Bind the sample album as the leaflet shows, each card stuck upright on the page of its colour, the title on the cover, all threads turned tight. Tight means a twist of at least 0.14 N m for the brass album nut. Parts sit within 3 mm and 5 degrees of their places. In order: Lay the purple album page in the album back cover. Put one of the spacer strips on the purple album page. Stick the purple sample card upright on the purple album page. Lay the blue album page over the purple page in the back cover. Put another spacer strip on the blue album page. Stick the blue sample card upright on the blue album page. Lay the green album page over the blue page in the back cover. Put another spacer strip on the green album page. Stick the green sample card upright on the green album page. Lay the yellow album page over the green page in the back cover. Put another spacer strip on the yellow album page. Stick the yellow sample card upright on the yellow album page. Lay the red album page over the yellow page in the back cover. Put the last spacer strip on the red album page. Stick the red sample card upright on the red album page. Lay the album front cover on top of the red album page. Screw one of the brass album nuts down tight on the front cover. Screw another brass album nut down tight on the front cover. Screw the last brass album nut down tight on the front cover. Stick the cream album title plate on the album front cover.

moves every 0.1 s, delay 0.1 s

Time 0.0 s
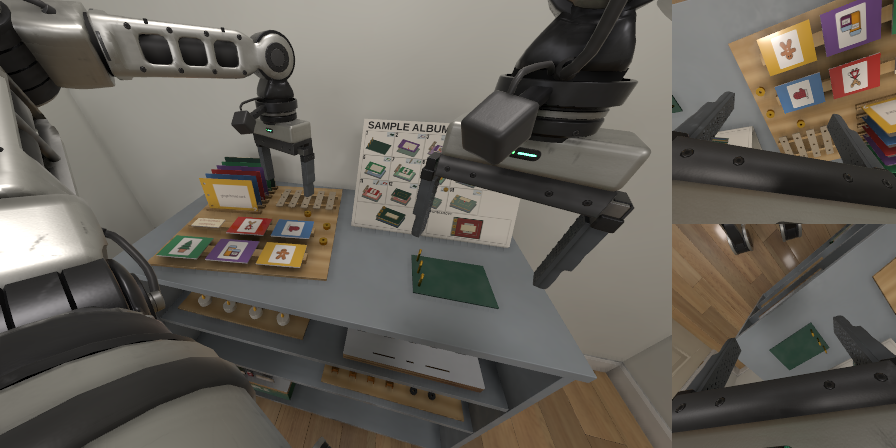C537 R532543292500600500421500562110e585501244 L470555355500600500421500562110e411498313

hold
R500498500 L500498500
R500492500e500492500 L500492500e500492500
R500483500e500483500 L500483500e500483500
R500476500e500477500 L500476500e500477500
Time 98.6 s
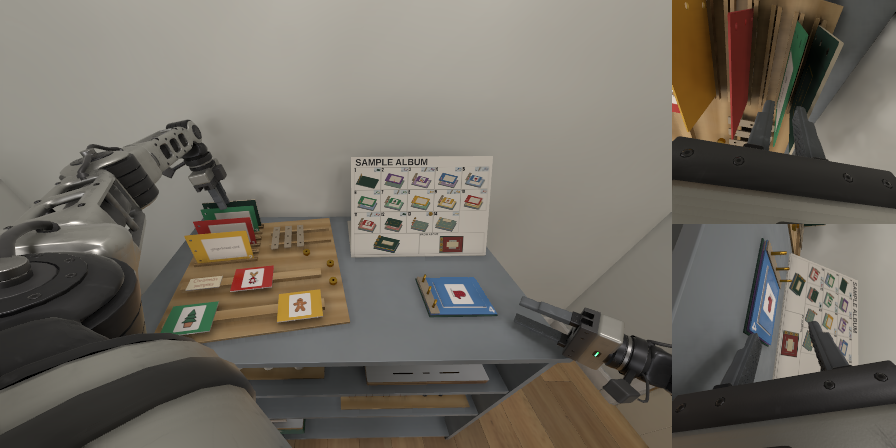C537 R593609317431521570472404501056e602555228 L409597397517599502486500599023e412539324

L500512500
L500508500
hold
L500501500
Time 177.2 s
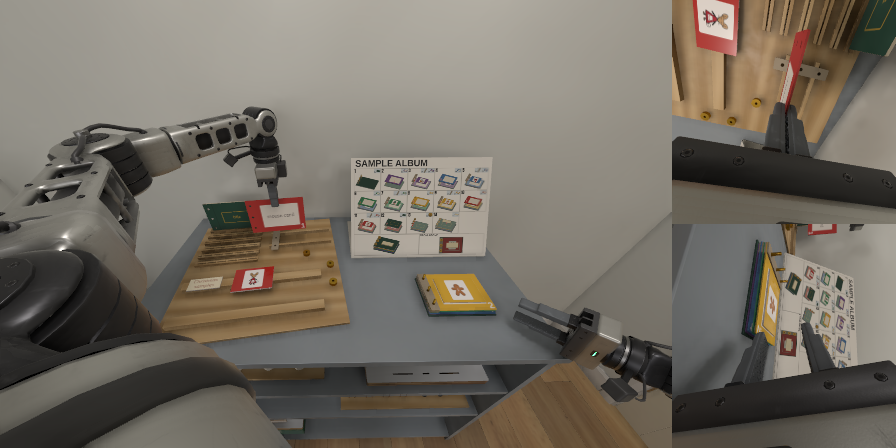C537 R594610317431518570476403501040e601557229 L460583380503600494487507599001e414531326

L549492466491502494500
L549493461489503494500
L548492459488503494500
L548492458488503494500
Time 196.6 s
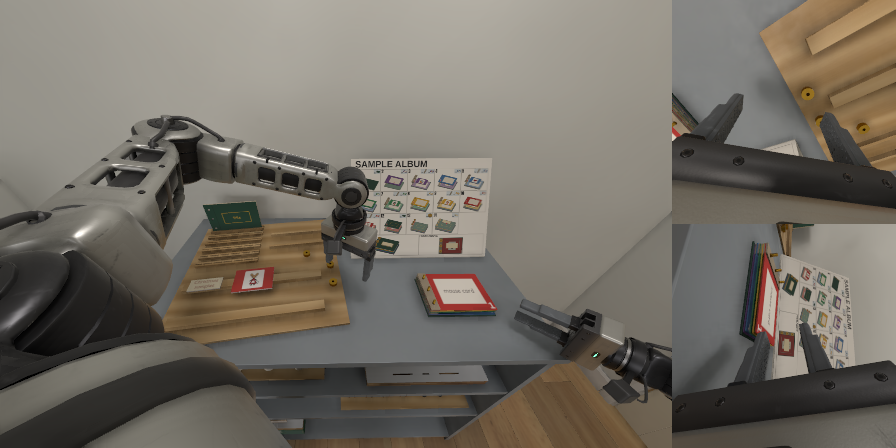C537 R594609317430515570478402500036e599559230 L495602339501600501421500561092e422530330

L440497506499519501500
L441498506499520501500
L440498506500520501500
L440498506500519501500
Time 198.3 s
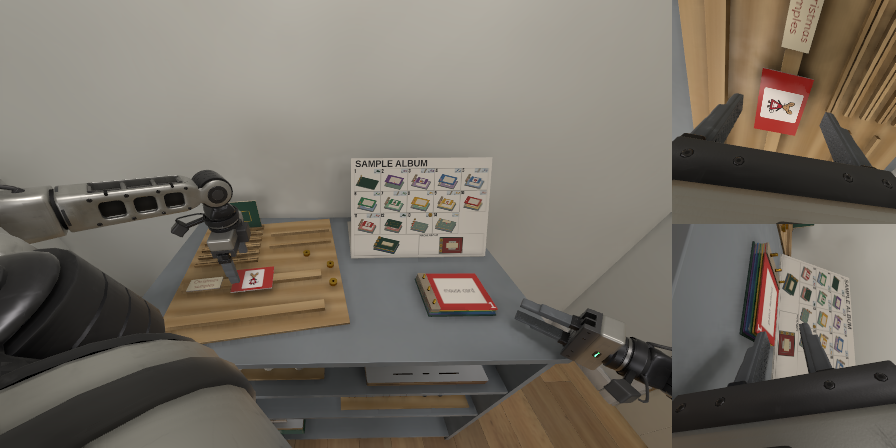C537 R594609317430515570478402500036e600558230 L434607346500600500486500599092e386537295

L501513500
L501518500
L501521500500500499500
L500521501
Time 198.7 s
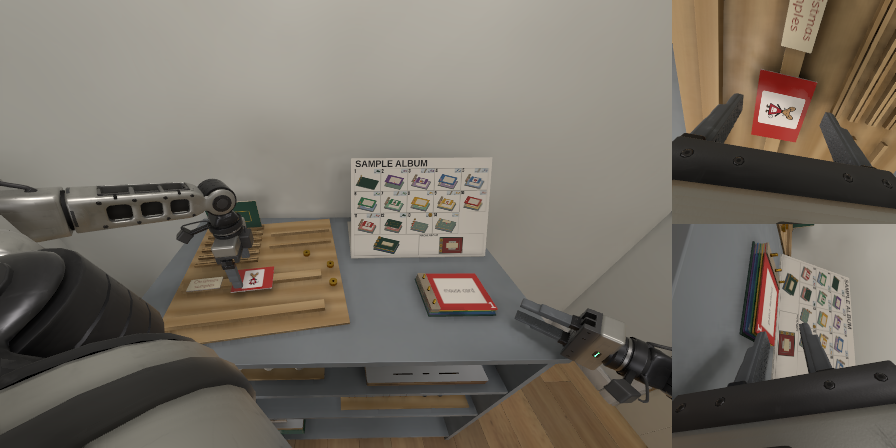C537 R594609317430515570478402500036e600558230 L434614346500600500486500599092e387536297

L500518500e503502505
L500513500
L500508500
L500505500
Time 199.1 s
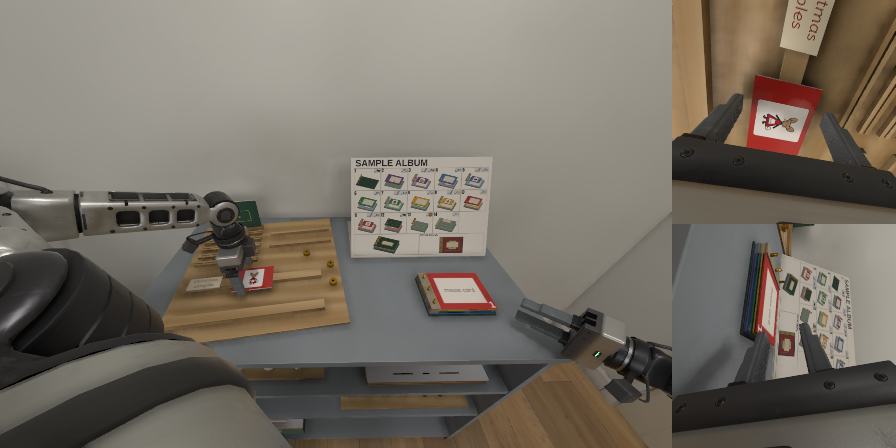C537 R594609317430515570478402500036e600558230 L434619346500600500486500599092e388536299

L500503500
hold
hold
L500500500500500500479
hold
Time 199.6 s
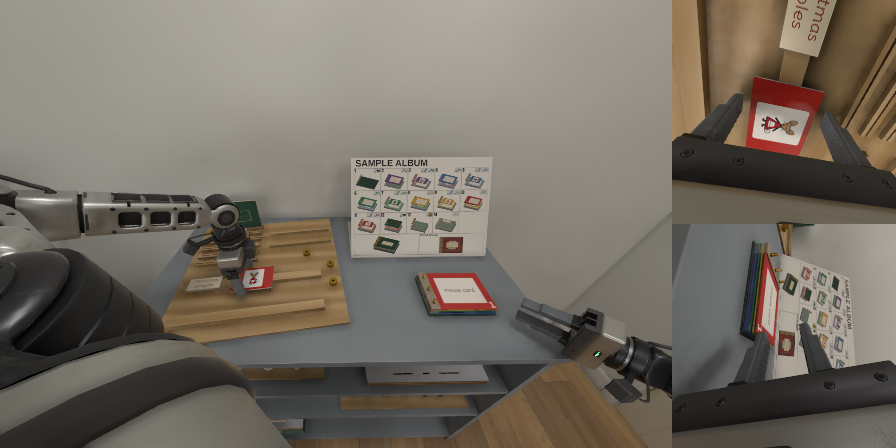C537 R594609317430515570478402500036e600558230 L434620346500600500486500599092e388536299

hold
hold
hold
L501499500500500500496
hold
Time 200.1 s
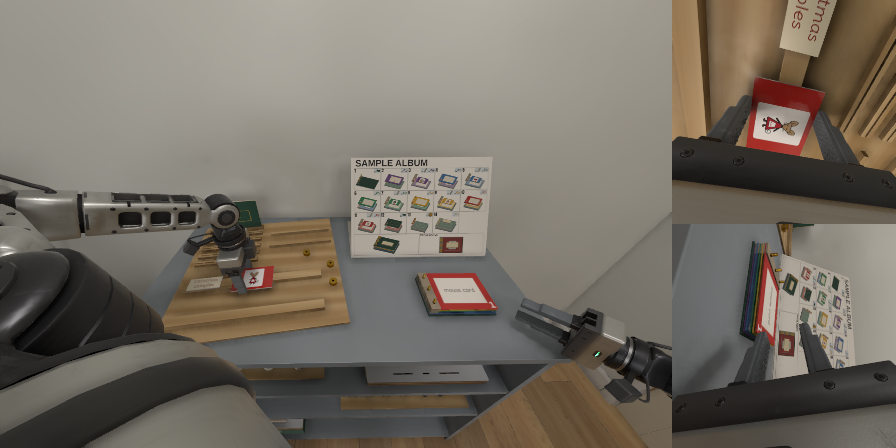C537 R594609317430515570478402500036e600558230 L434620346500600500486500599073e388536299

L500500500
hold
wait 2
L500493500
L501485500
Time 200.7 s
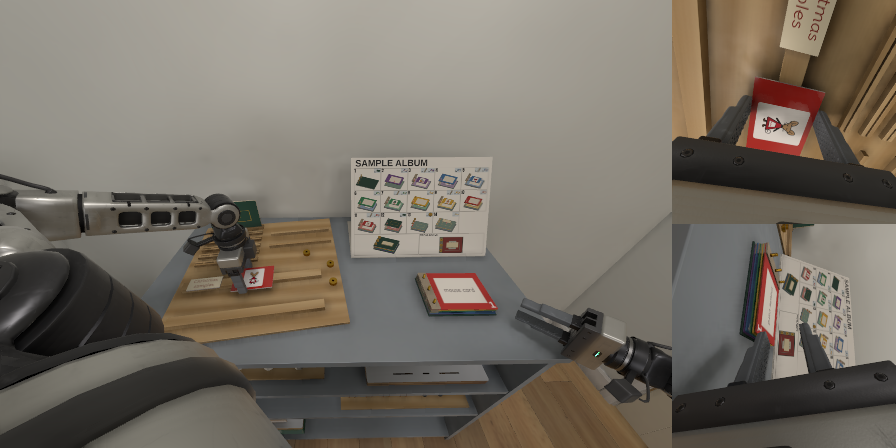C537 R594609317430515570478402500036e600558230 L434620346500600500486500599073e388536299

L507477499500501500500
L517474499
L534479498
L549486497500501500500
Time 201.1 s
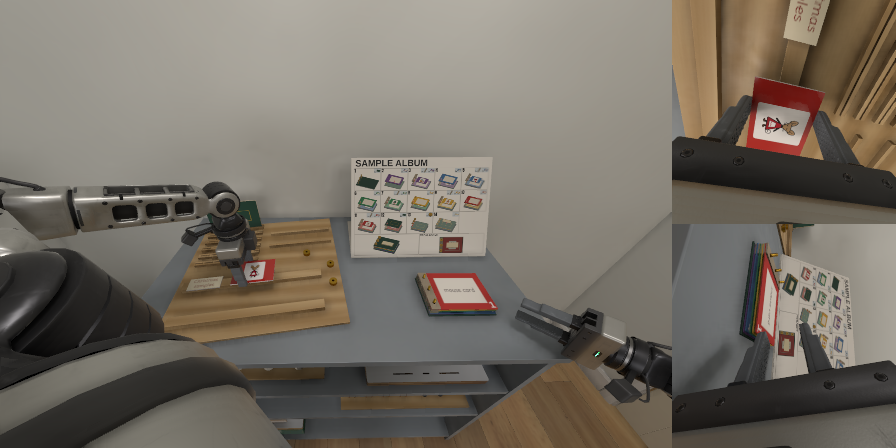C537 R594608317430515570478402500036e600558230 L442609346500600500487500599073e389536301

L557490497
L560491496500502500500
L560492496e539490541
Re499500502 L560493496500502500500e544488539
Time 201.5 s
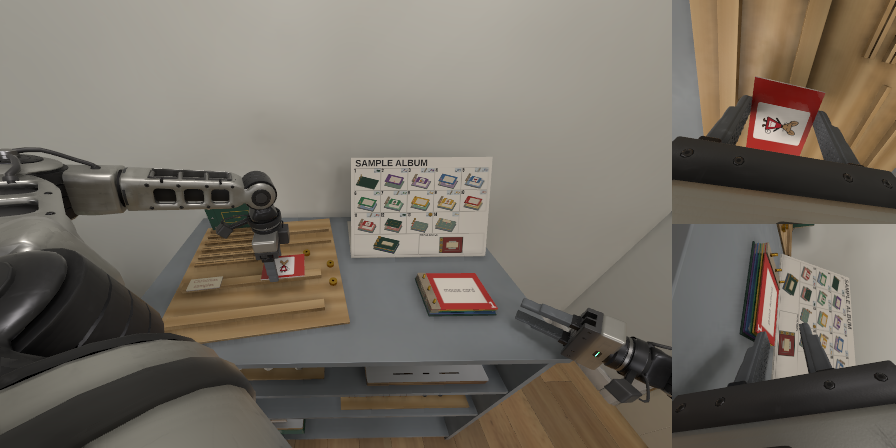C537 R594609317430515570478402500036e600558230 L467606344500600500489500599073e402533317

L560493496e547487535
L560494496500501499500
L561495496500501499500
L560497496500502500500
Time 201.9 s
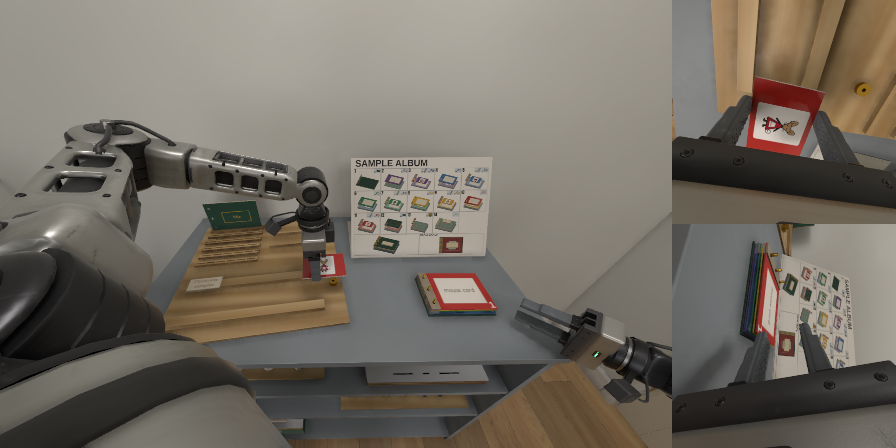C537 R594609317430515570478402500036e600558230 L492603342500600500491500600073e424528331

L561499496
L561500496500502500500e559497512
L561500496e560499507
L560499496501502499500e557501502
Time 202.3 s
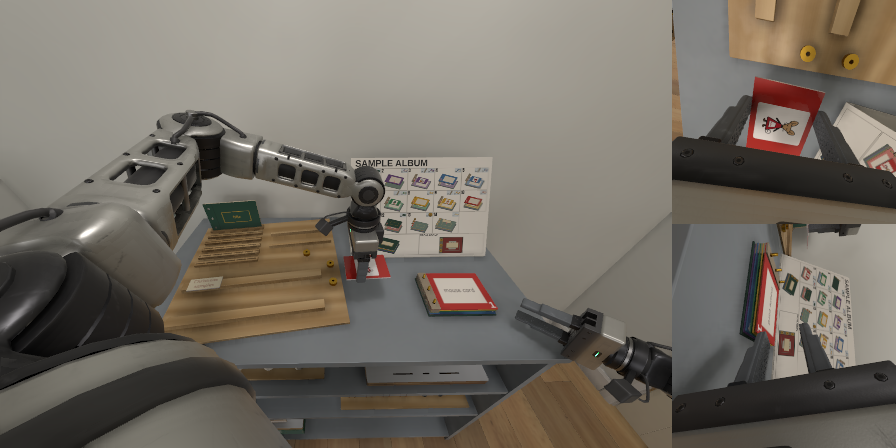C537 R594609317430515570478402500036e600558230 L518603340499600499493500600073e450527337

L560500495e557503497
L561500496500501499500e557505492
L561500496500502500500e558508487
L561500496e559508480
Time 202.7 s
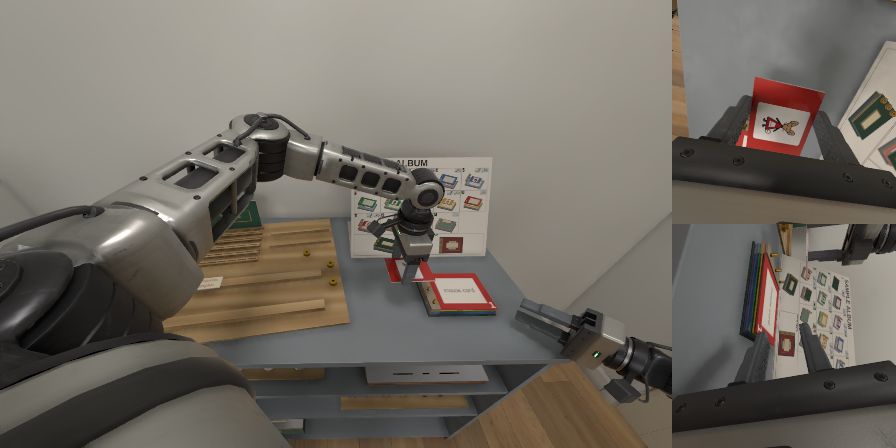C537 R594609317430515570478402500036e600558230 L544603338499600499496501600073e475530333

L560501496501502499500
L556503496
L538514497500501500500
L519525500500501500500
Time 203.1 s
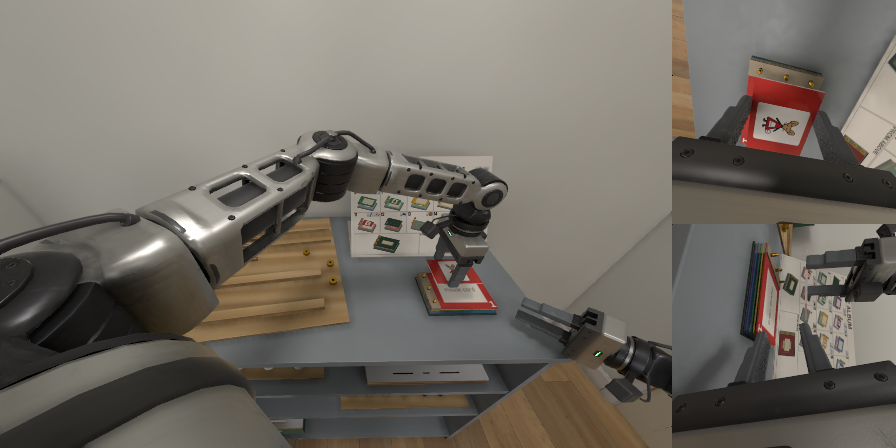C537 R594608317430515570478402500036e600557230 L566605336499600499497501600073e497535322

L506520502
hold
hold
hold
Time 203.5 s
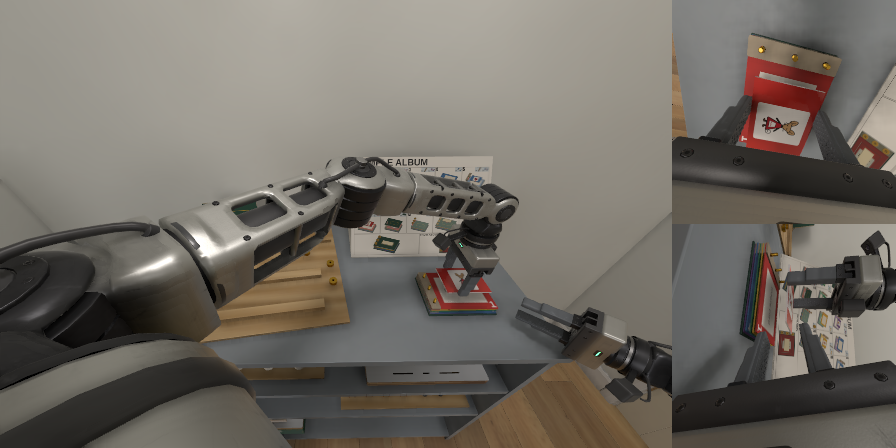C537 R594608317430515570478402500036e600557230 L568610337500600500498500600073e500539320

hold
hold
L501505500
L502512500501501501500
L503518500
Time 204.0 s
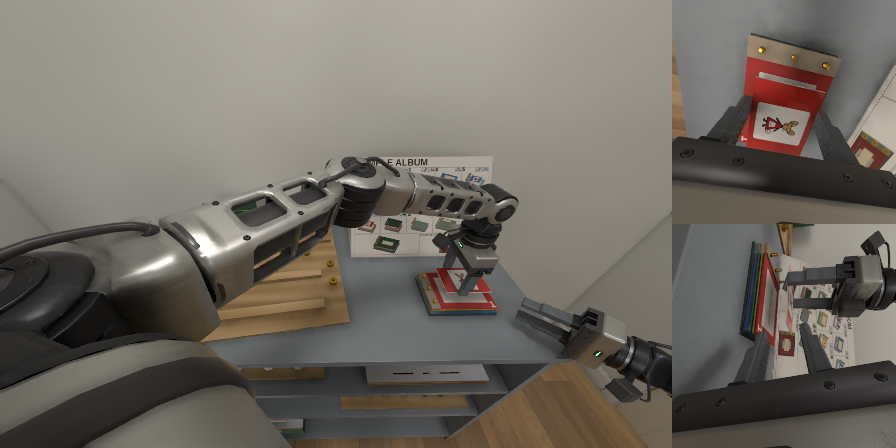C537 R594608317430515570478402500036e600557230 L568611337499600500498500600073e501540318

L502519500
L501515500
L500510500
L500506500
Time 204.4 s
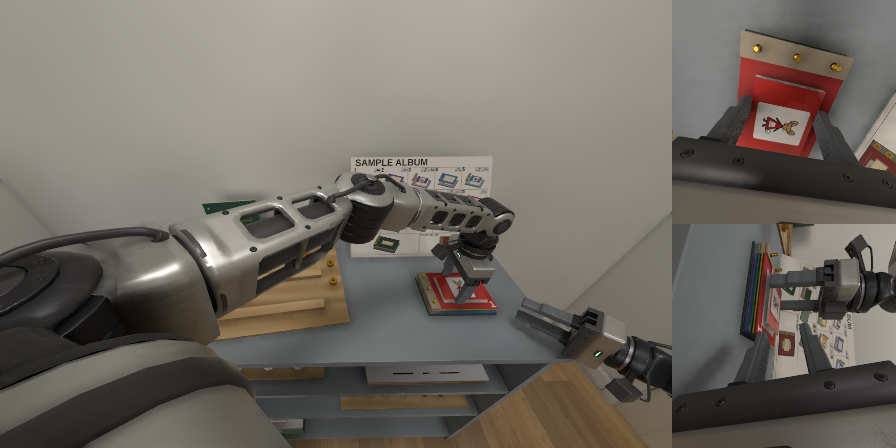C537 R594608317430515570478402500036e600557230 L569618337499600500499500600073e503544316

L500505500
hold
hold
hold
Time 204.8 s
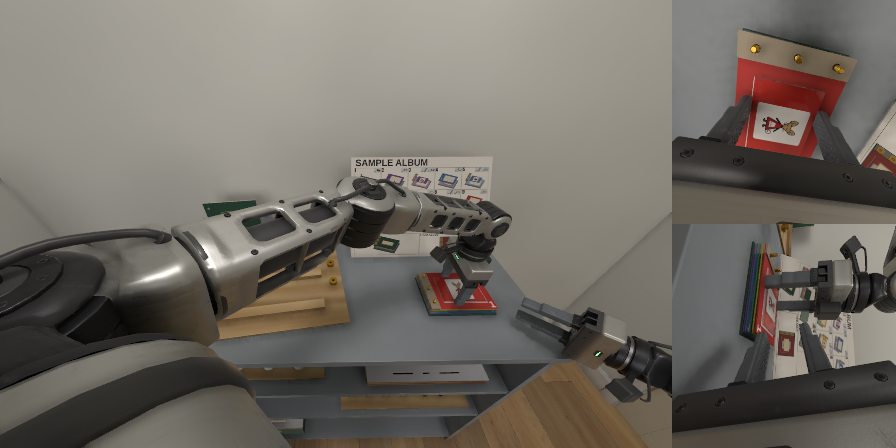C537 R594608317430515570478402500036e600557230 L569619337499600500499500600073e503545316

L500502500
L500501500500500500514
hold
R500500500
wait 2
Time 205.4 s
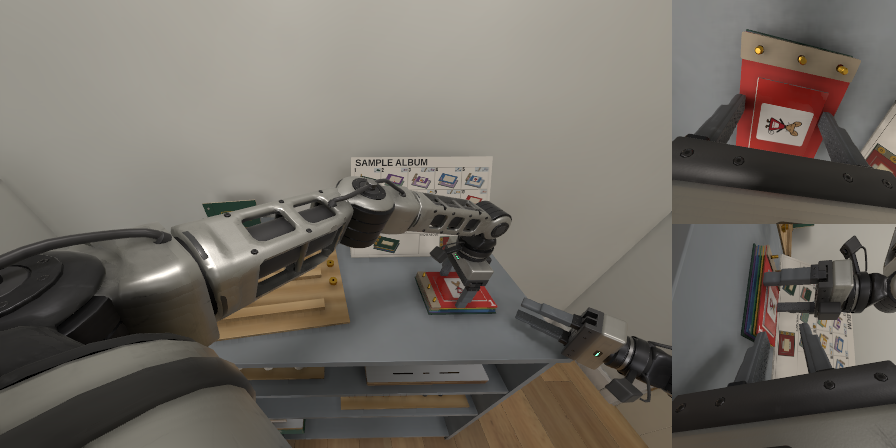C537 R594608317430515570478402500036e600557230 L569619337499600500499500600087e503545316

L500497501
L501493501500500501474
L505493500
L509496499500500500460
L507500500500500500475
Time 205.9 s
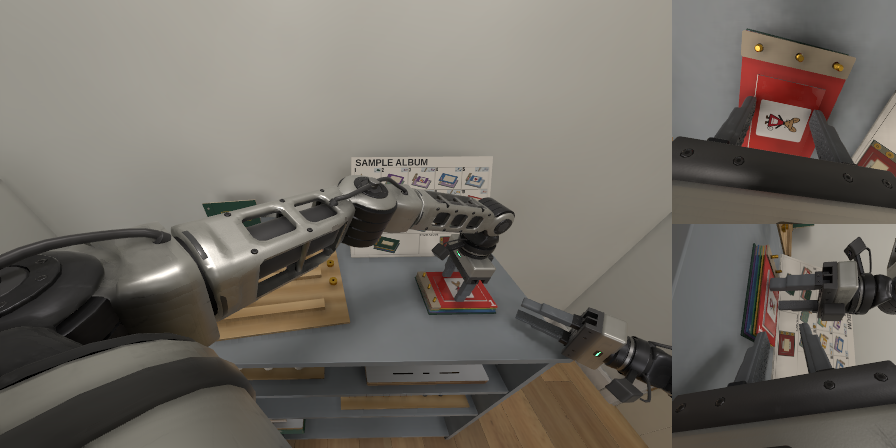C537 R594608317430515570478402500036e600557230 L570617337498600500499500600046e506544313

L503502500
L500505500
L500506500
L500505500
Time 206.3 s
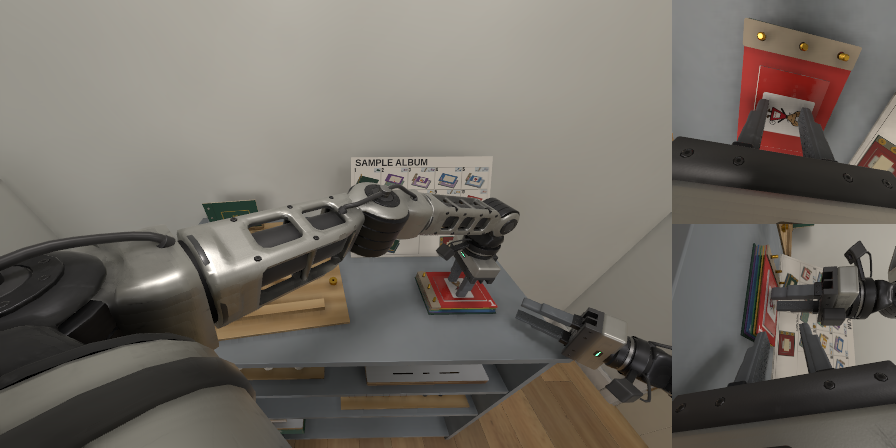C537 R594608317430515570478402500036e600557230 L571618337498600500499500600036e507546311

L500504500
hold
L500503500
L500499500
L500494500
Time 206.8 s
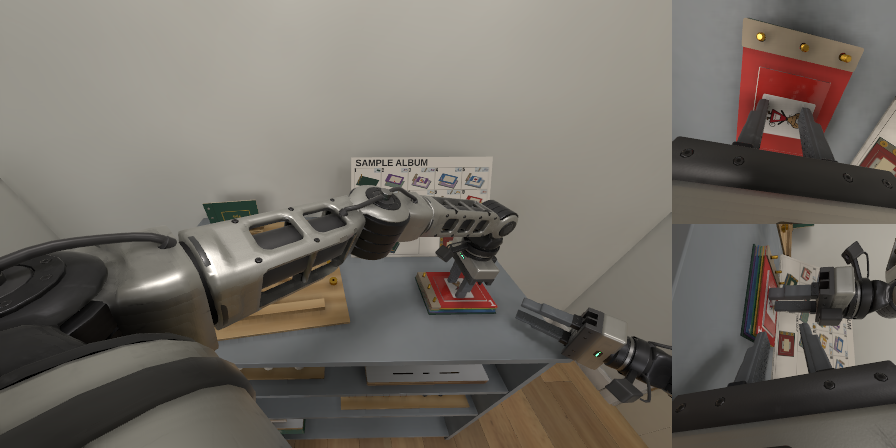C537 R594608317430515570478402500036e601557230 L572618337498600500499500600036e507546311

L500486500e495487506
L496479502500500500487
L483477508500500500500
L467479514500499500500
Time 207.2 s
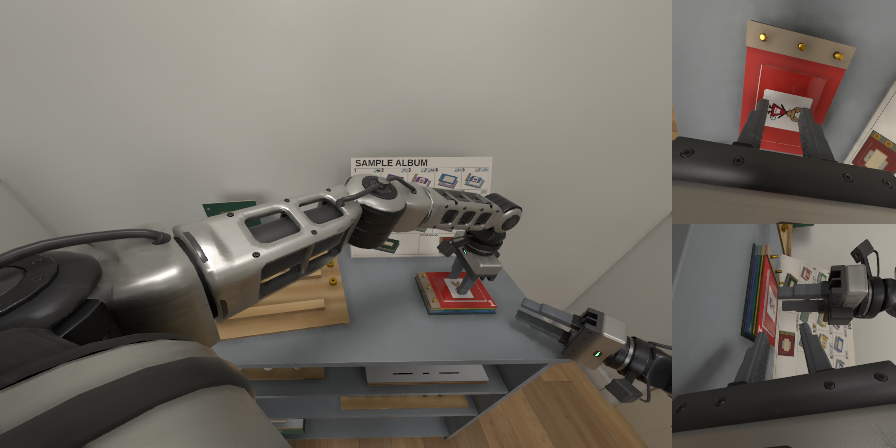C537 R594608317430515570478402500036e600558230 L570613337498600500499500600023e502540317

L454481519
L447483520500499500500e445480534
L445485522500499500500e444482527
Re499500501 L444485522500499500500e445484520
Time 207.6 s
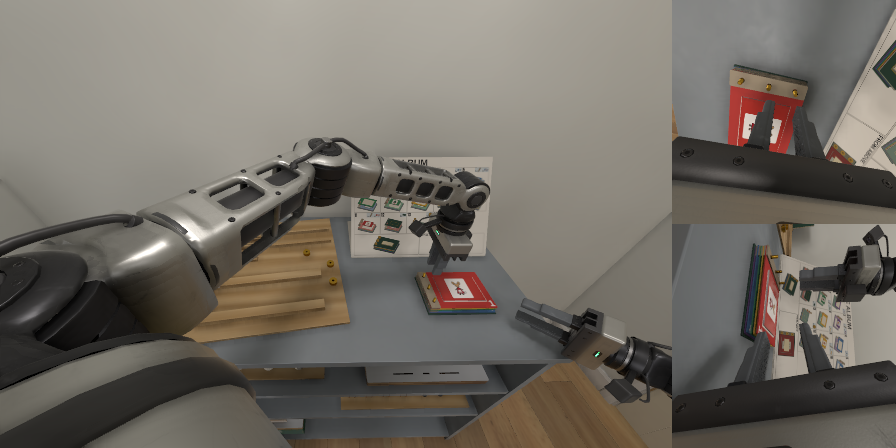C537 R594609317430515570478402500036e600558230 L551605345499600501498499600023e480532332

L444485522500499500500e446486515
L445485521500498500500e448489510
L445486522e448490505
L445486522500499501500
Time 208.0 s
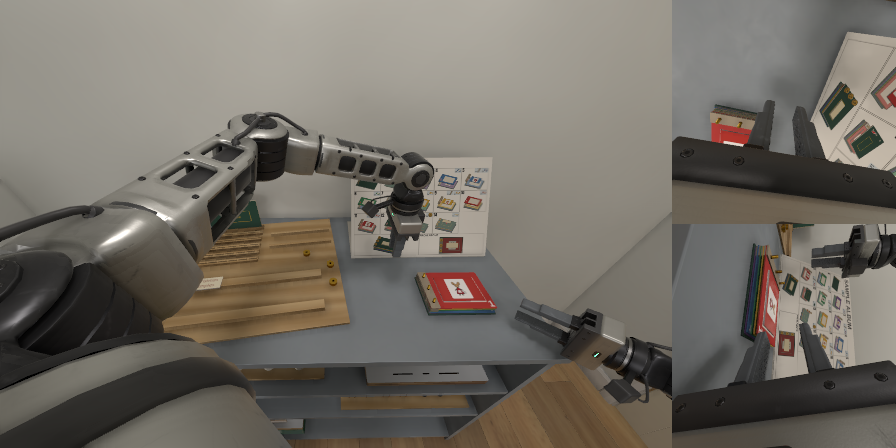C537 R594609317430515570478402500036e600558230 L524598356500600501495499600023e456526336

L445486522500499501500
L445487522
L445488522500499500500
L445489522500498500500e458498490
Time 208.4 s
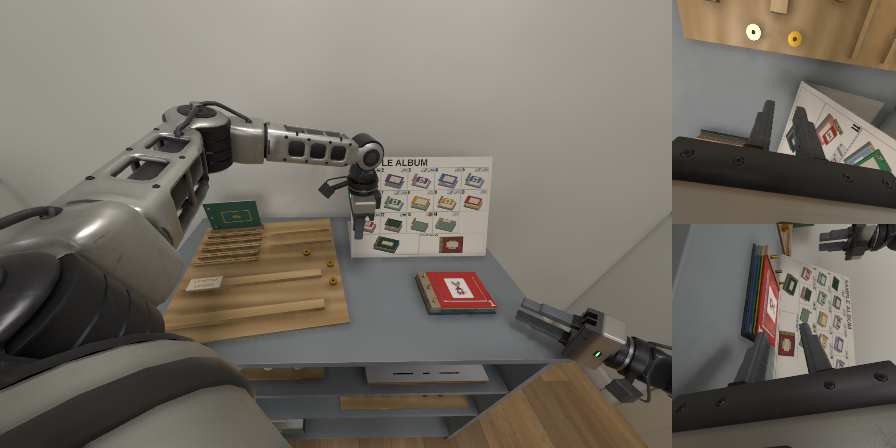C537 R594608317430515570478402500036e600557230 L504592364499600502494498600023e436525335

L445490522e463498489
L444491522500499501500e465499487
L444492522
L444491522501498500500
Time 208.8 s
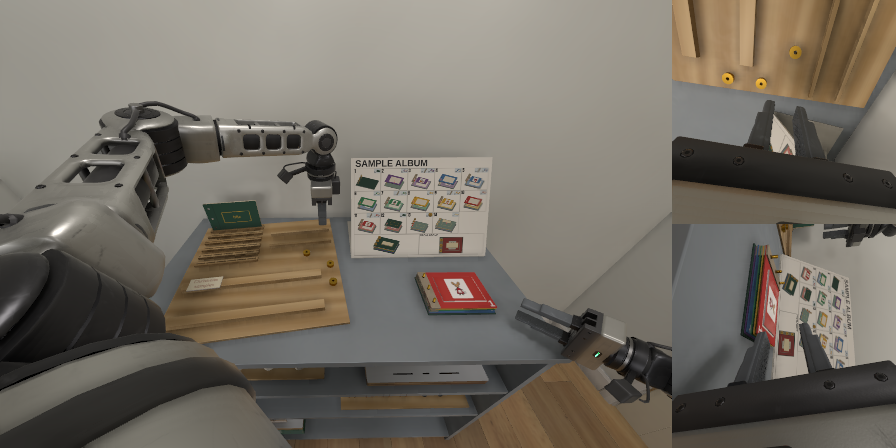C537 R594609317430515570478402500036e600558230 L480588373499600502492498600023e421525329

L444491523
L444491523
L445491522500499501500
L445491522500498500500
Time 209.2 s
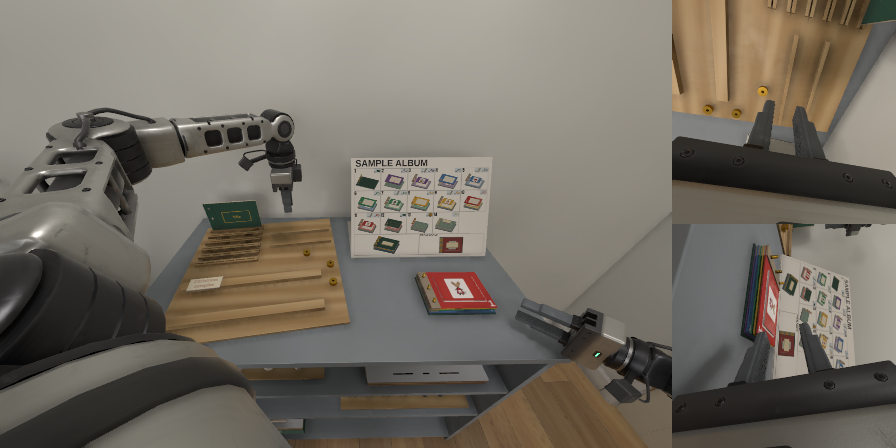C537 R594609317430515570478402500036e600558230 L456585383499600502491498600023e411527324

L444491522
L444492523501499500500
L444492523501499501500e502495501
L446491522501499501500
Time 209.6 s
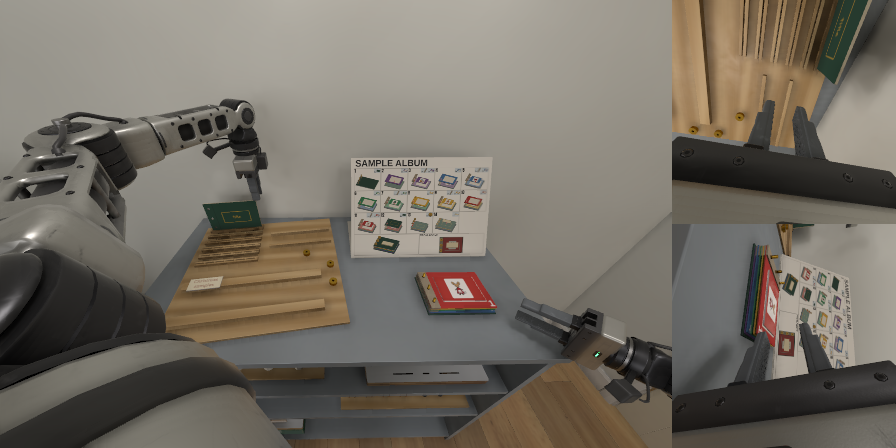C537 R594609317430515570478402500036e600558230 L432581392500600502489498599023e410527323

L455492519501499501500
L463495515
L468496514500499500500
L475506511
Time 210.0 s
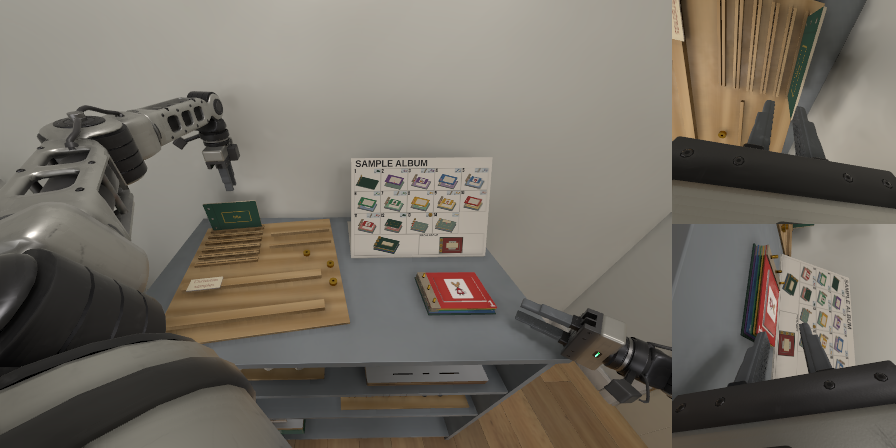C537 R594609317430515570478402500036e600558230 L412578401500600503487497599023e416526327

L485521507501499501500
L493521504
L496510502
hold
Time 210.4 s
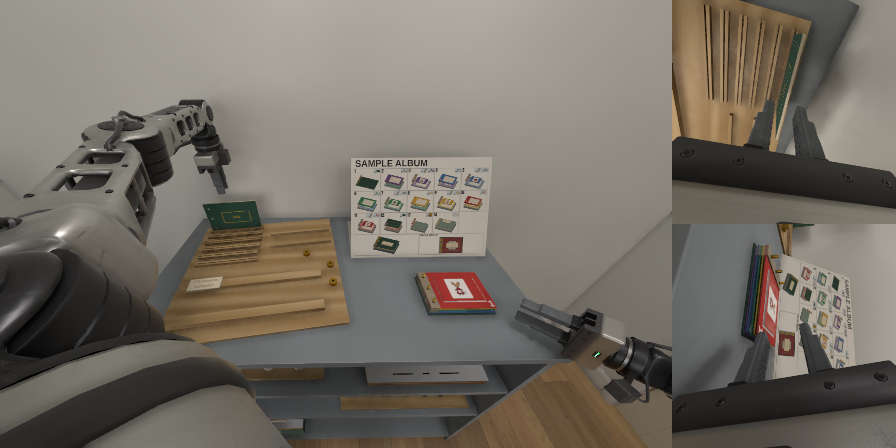C537 R594609317430515570478402500036e600558230 L407584402499600503486497599023e421529329

L501500500
hold
hold
L502503500
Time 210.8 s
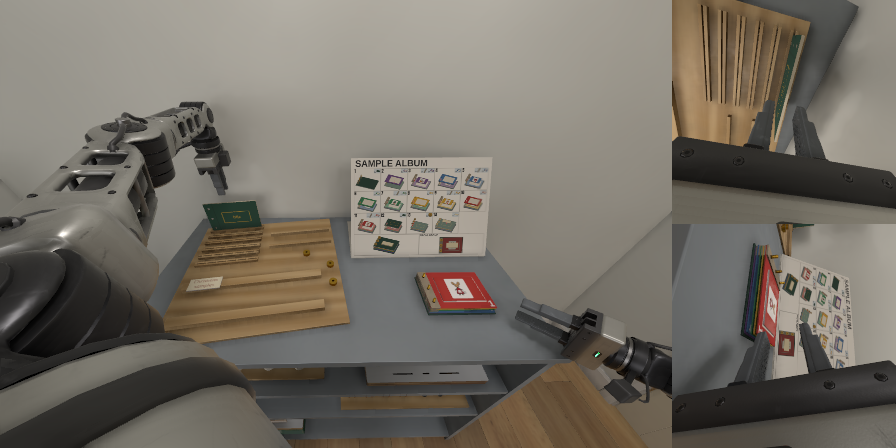C537 R594609317430515570478402500036e600558230 L407584402499600504486496599023e420529329

L504507501
L507513502500500499500
L510518503
L511521503
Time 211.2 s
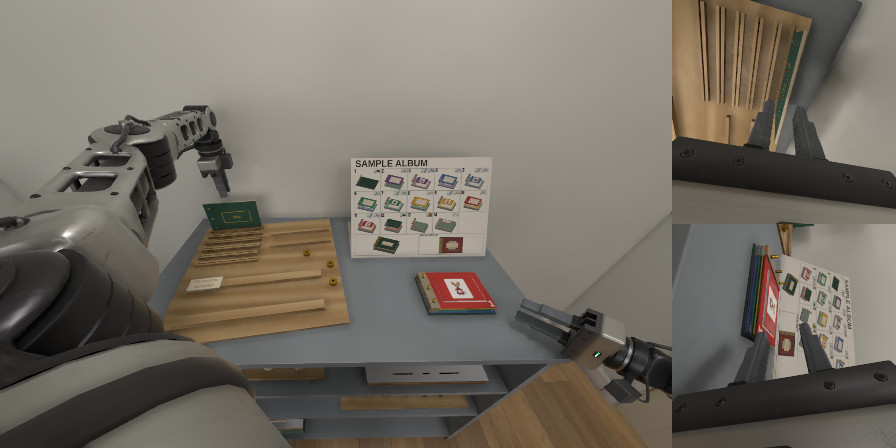C537 R594609317430515570478402500036e600558230 L410590403500600503486497599023e421531330

L510521503
L505519502
L502517501
L500513501
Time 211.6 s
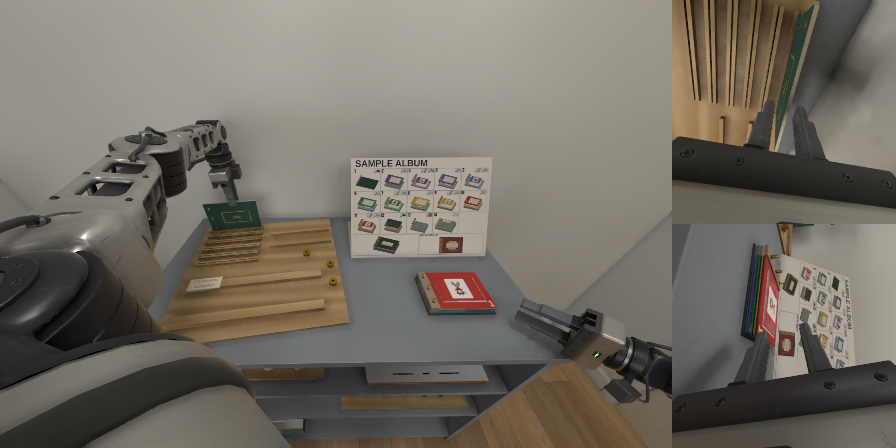C537 R594609317430515570478402500036e600558230 L413598404500600503486497599023e424535331

L500508501
hold
L500501500
L499500500500500500477
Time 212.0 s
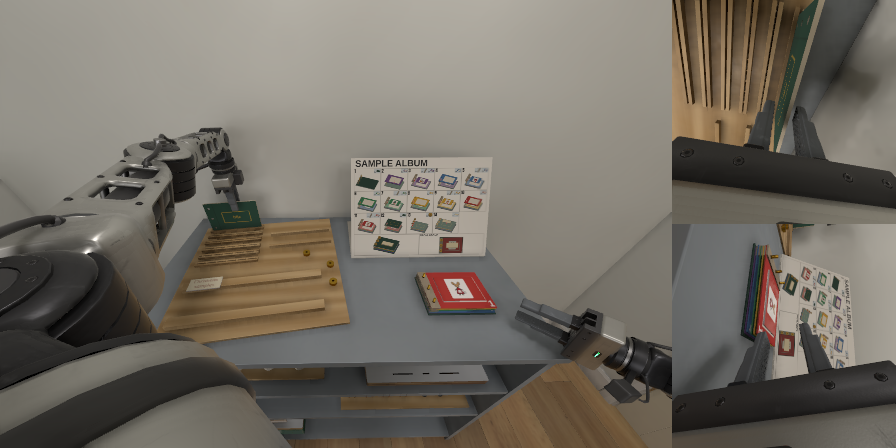C537 R594609317430515570478402500036e600558230 L413600404500600504486496599023e426537332

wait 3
L500500500
hold
hold
L500496500
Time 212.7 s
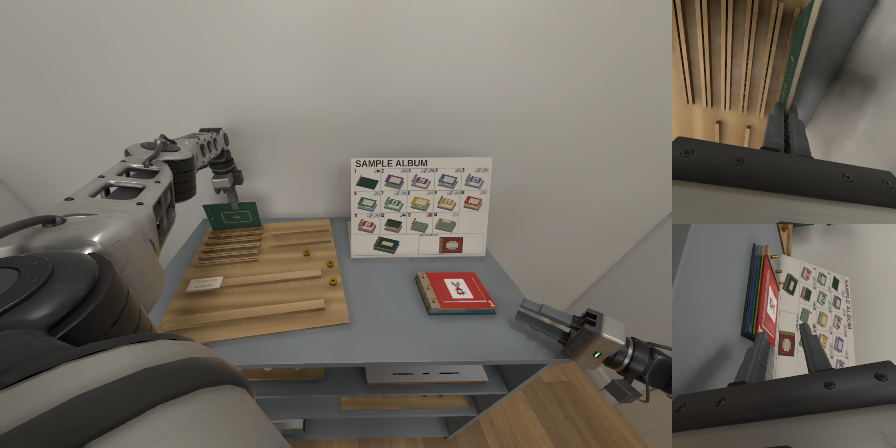C537 R594609317430515570478402500036e600558230 L413600404500600503486497599003e426537332

L501490500
L503481500
L507472500
L517465501
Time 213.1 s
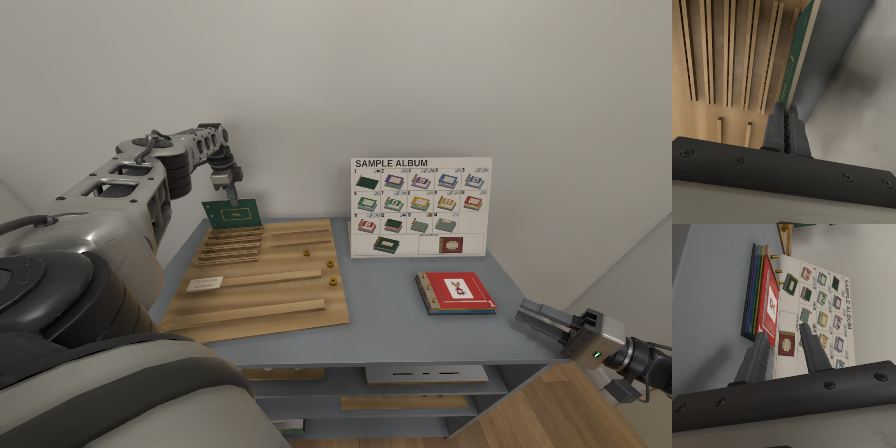C537 R594609317430515570478402500036e600558230 L414593404500600504486496599003e423533331

L528460502e501479500
L534457503e508478502
L536457502e513480505
L538462499499500499500e513483503
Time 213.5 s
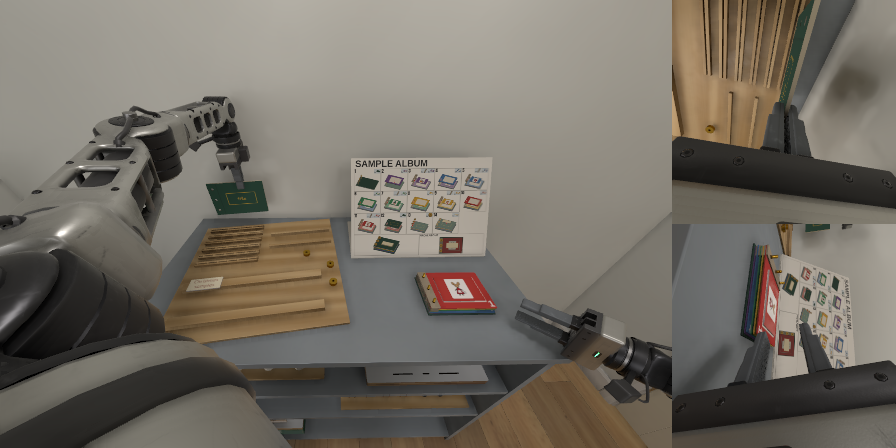C537 R594609317430515570478402500036e600558230 L427575405500600504486496599003e425524331

L540467493498501499500
L541476485496501498500
L543484477494501497500
L544493469492502496500
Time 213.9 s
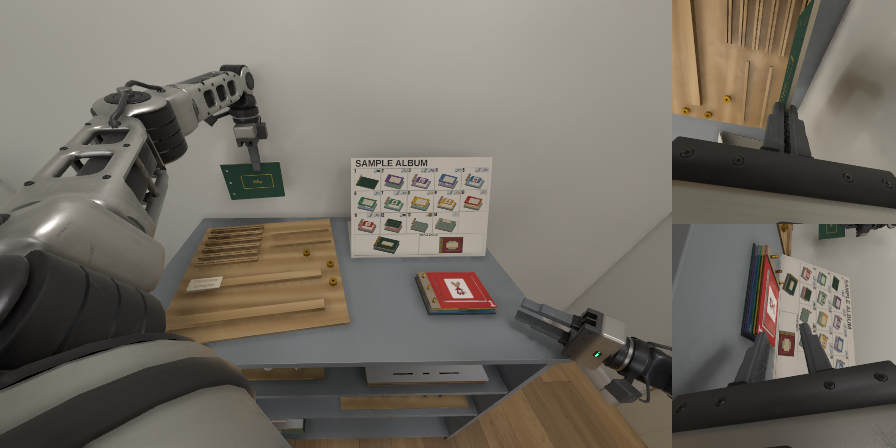C537 R594609317430515570478402500036e600558230 L442565401502600500487501599003e426520331

L546499463491502495500
L546503460490502495500e492500496
L547503459490502495500
L547503459490502495500
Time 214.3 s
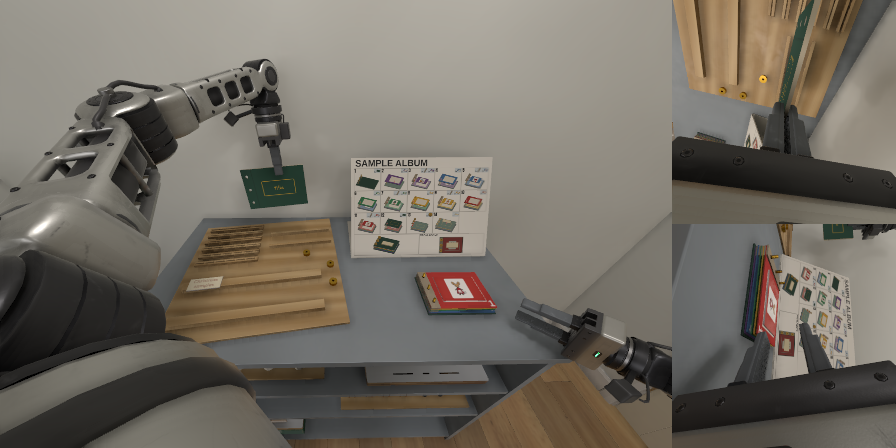C537 R594609317430515570478402500036e600558230 L464564383508599486491515598003e423520330

L547504458490502495500
L547503459490502494500
L547503459490502494500e509499504
L548503459490502495500
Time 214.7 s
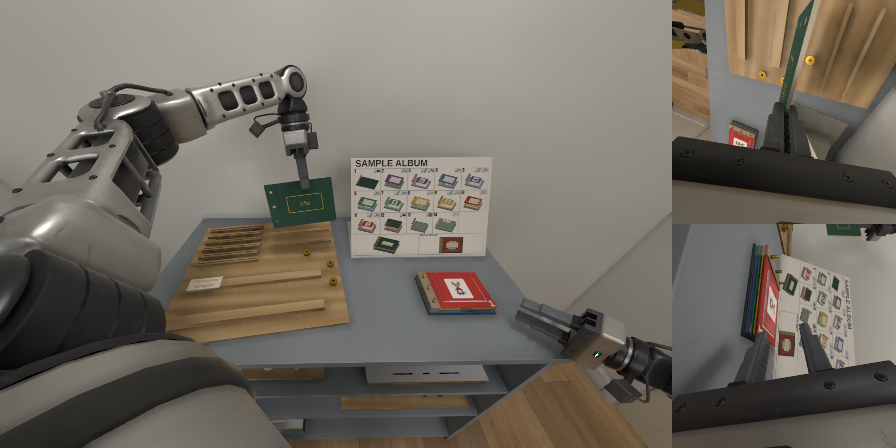C537 R594609317430515570478402500036e600558230 L484565366515595472495529596003e425521331

R500499500501500500486 L548502459490502495500
R497493498504499500500 L548502459490502495500
R492484496509497500500 L547503460490502494500
R485471492517495499500 L547503459490502494500e520501506
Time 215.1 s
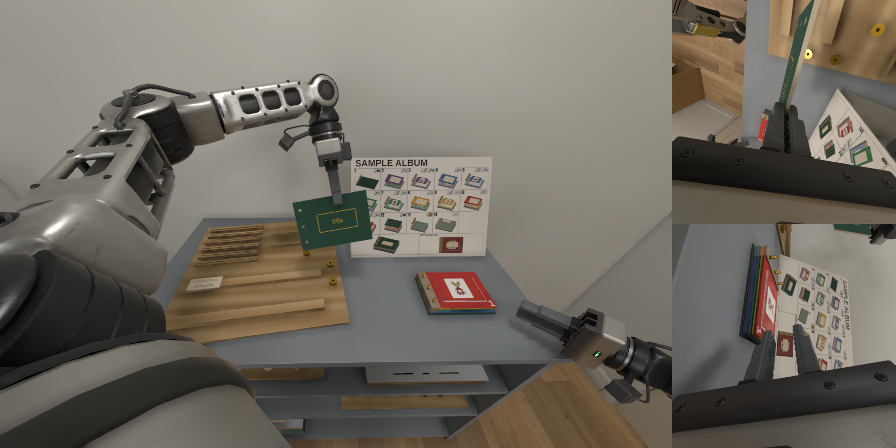C537 R593607316429513569478402496022e602556228 L501566350519590460500541591003e432522333

R478462489523492499500 L547502459490502495500e524500506
R472458485527491499500 L547501460491502495500e526503506
R467460482528490499500 L546502461491502495500e526506505
R464464479529490499500 L543502463491502495500e527505504
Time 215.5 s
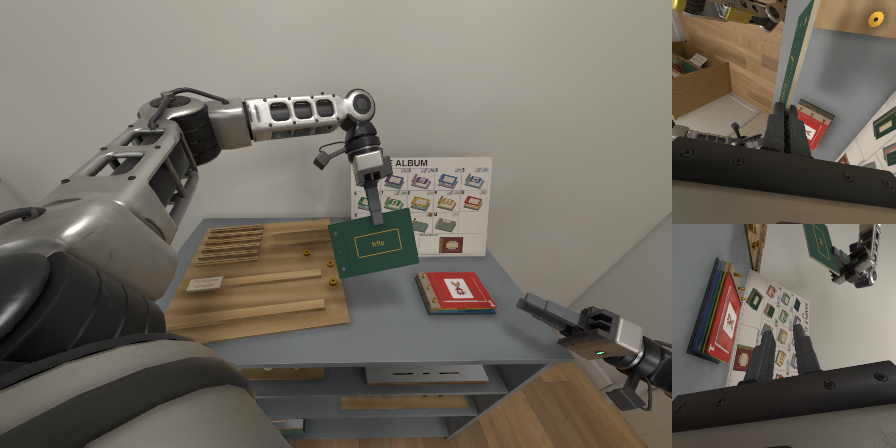C537 R581589310421488560480413456022e606553222 L524567331524581446507554584003e443523336

R463470478528490499500 L539501466492502496500e527506503
R466483480524491499500 L532500473494501496500e522506502
R470495484520493499500 L525501479495500497500e517505501
R479500491512496500500 L517500486496500498500e512501500
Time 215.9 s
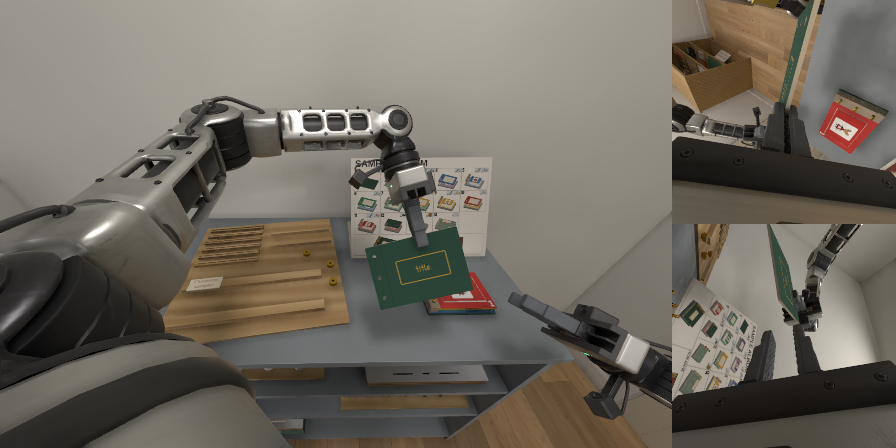C537 R568581303414473544485432428022e606555221 L536568320526574439511561579003e453525336

R487499499 L510500492e508501500
R488497505 L504500497499500499500
R484495508 L501500499
R481493509
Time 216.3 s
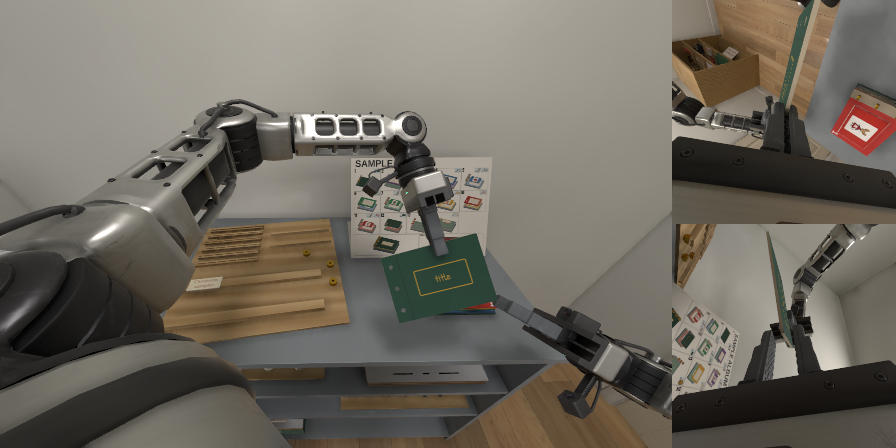C537 R561580303414469540487437423022e605556222 L540568317527572436512563577003e455526336

R482493508
R487495506
R492497504500500500478
R496499502
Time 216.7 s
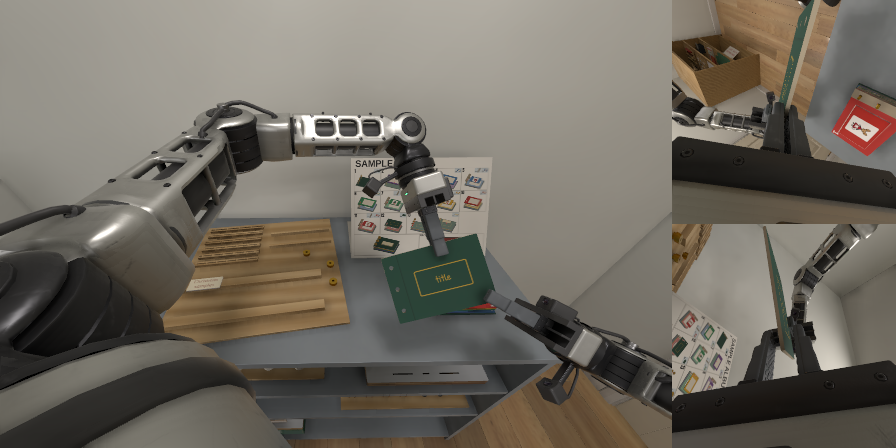C537 R555578306414469540487437423022e605555223 L540568317528572436512563577003e455526336

hold
hold
R500500500
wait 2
L500500500500500500527
hold
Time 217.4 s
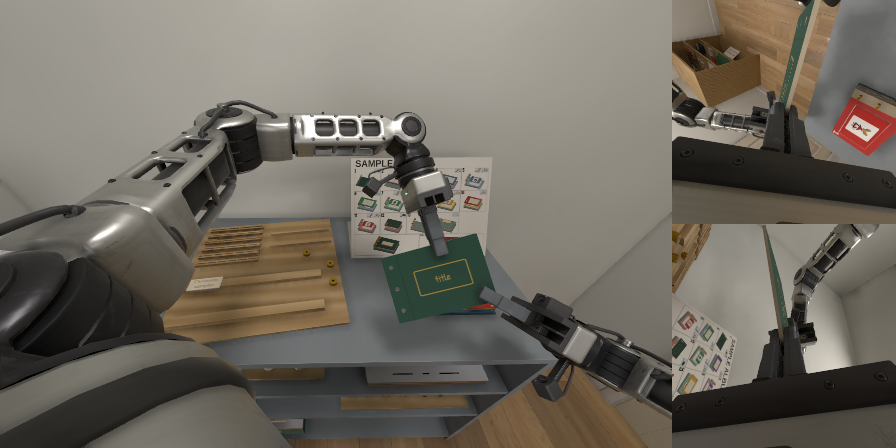C537 R554578306414469540487437423004e605555224 L540568317527572436513563577005e455526336

hold
hold
L499499502
L496495505
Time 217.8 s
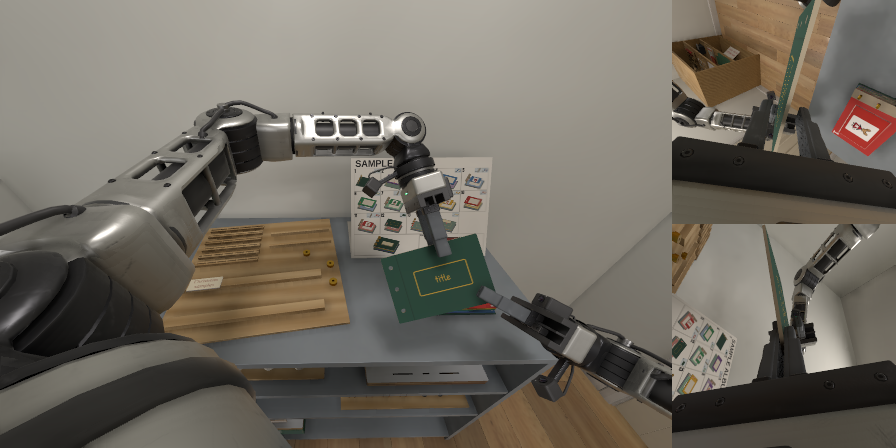C537 R554578306413470540487437423004e605555224 L540568317527572436513563576030e455526336

R503501502498500500500 L491489510
R507504504495501500500 L487484516501500500500
R514510509491503501500 L489487517503500502540
R523517515485506501500 L496498514507500503540
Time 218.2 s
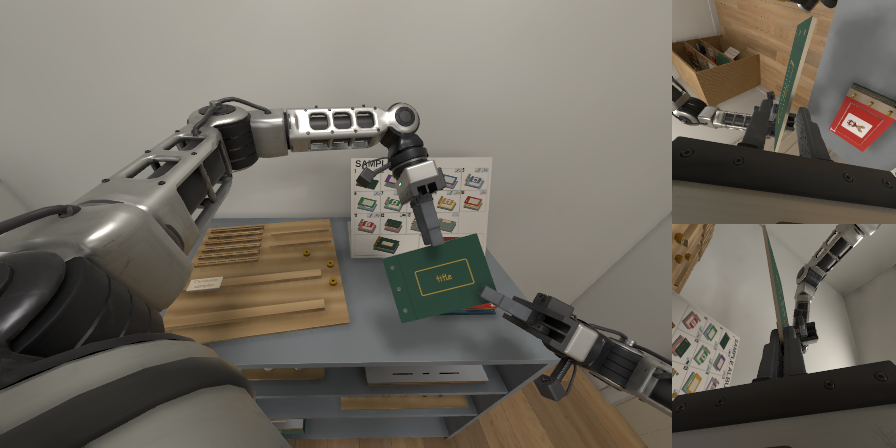C537 R558580308414472543486432428004e605555224 L536562323527573438512562578045e452524336

R531523520480507501500 L507515508512499506540
R535525522478507501500 L517532501517499508540e522491498
R535525522477508501500 L525543497520499510500e533491496
R536526522477508501500 L529547496522499510500
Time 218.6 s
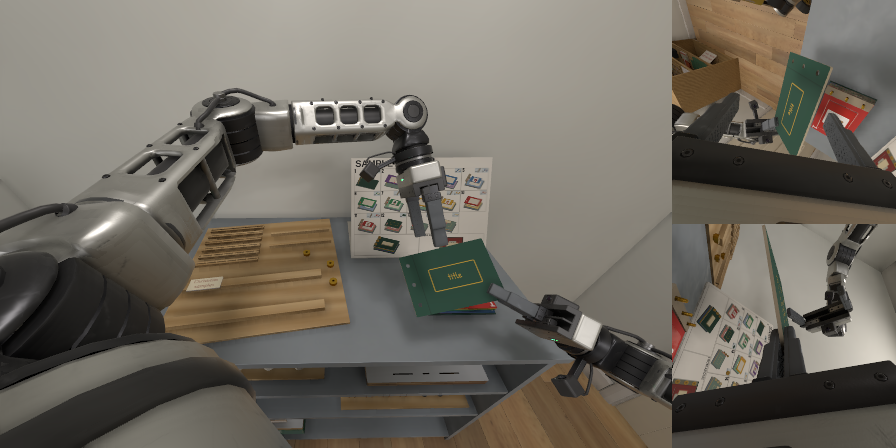C537 R572590317420487559480413454004e603555227 L542574324519588456505544590110e461520335

R535526521477508501500 L529548495523499510500
R534525521478507501500 L528547495522498510500
R531522518481507501500 L525542496520498509500e547500484
R525519515484506501500 L521534497517499507500e541501483
